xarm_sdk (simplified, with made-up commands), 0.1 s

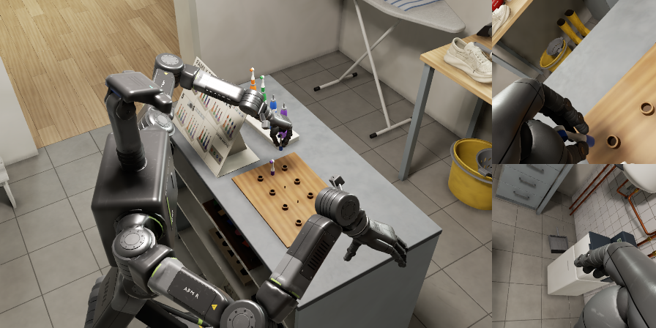R 559 -234 389, 0 0 -100, 100 0 0, 96, tips 15 -12 123, 21 106 124, 4 106 125, -13 107 122, -28 104 102. L 413 474 142, 0 0 -100, -97 -23 0, 5, tips 15 -35 124, 24 -54 126, 7 -54 125, -10 -40 59, -21 -40 54. Base. Camera 255 -985 1398, 1 73 -68, 100 -4 -3
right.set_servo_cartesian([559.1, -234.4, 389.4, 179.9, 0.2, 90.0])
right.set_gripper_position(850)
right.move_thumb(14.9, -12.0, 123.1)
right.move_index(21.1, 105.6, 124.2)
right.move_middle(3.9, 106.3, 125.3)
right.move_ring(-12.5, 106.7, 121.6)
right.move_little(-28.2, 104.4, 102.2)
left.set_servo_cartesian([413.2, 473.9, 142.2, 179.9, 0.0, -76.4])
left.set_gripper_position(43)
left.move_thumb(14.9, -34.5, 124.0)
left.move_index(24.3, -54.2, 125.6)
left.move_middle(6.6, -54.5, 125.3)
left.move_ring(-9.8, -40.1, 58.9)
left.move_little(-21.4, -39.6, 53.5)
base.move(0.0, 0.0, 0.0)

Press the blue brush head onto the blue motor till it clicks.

right.set_servo_cartesian([559.1, -234.4, 389.4, 179.9, 0.1, 90.0])
left.set_servo_cartesian([410.9, 523.3, 164.6, 179.8, 0.0, -75.1])
left.set_gripper_position(0)
left.move_thumb(15.9, -45.3, 120.2)
left.move_index(22.1, -47.4, 122.9)
left.move_middle(5.9, -49.1, 122.6)
left.move_ring(-9.9, -40.7, 57.8)
left.move_little(-21.2, -40.2, 52.1)
base.move(0.0, -0.1, 0.0)
